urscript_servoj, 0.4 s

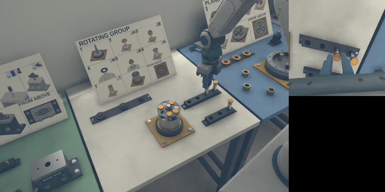R joints 20 39 4 111 -6 30 -21, 512 -139 81, -1 0 -100, 15 -99 0, 20. Torso joints 586. Camera 51 473 746, 61 -38 -69, -60 -79 -10
servoj([0.3531, 0.6779, 0.0706, 1.9431, -0.0963, 0.5294, -0.3686])
rq_move(209)
set_torso([0.586])

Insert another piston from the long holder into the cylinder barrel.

servoj([0.3549, 0.6511, 0.0739, 1.9463, -0.0935, 0.5527, -0.3702])
rq_move(255)
